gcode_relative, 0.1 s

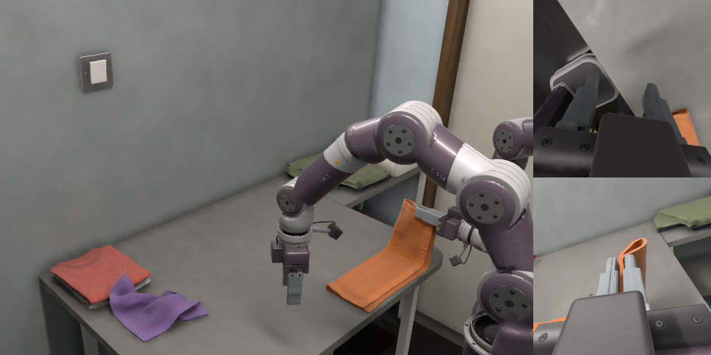R 462 -257 938, 100 0 0, 0 -99 -13, 9. L 474 259 943, 0 0 -100, 76 -65 0, 55. Base. Camera -150 1007 1667, 62 -66 -43, -72 -69 2

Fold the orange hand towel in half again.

T1 G91 G1 X0.0 Y7.2 Z4.0 A-1.9 B0.0 C0.0 S4.2
